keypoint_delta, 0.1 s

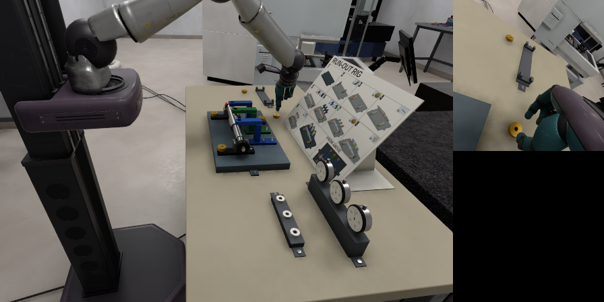R 225 416 985, 0 100 0, 13 0 99, 13, tips 15 26 124, 16 66 124, 6 43 73, -9 40 65, -21 39 59. Base. Camera 1331, 2 55 84, 100 -4 0

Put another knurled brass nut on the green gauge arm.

R500501501500499491502500506t499495501i499505501m500501501r499500501l500500501 B500500500
